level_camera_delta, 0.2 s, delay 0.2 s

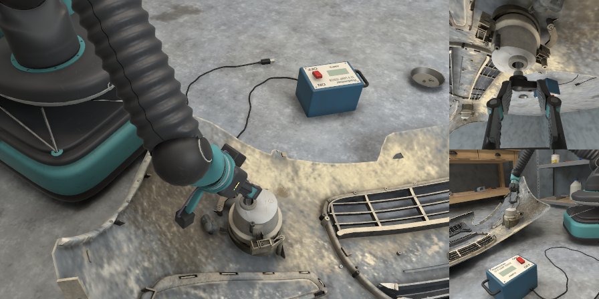R 29 576 424, 39 82 41, -72 0 69, 38. Camera 855, -1 75 66, 100 1 0

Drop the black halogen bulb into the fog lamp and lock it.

R499511499500500500462
